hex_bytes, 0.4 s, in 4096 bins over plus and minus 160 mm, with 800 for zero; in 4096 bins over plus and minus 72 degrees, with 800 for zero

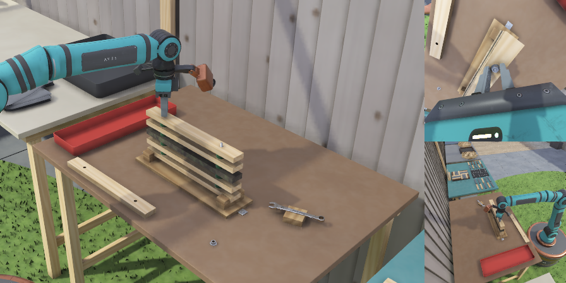R -130 841 1601, 0 100 1, -1 -1 100, 21. Camera 1052, 2 51 86, 100 -3 0

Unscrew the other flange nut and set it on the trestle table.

7FA7FD8027FE7F8D0FCE6
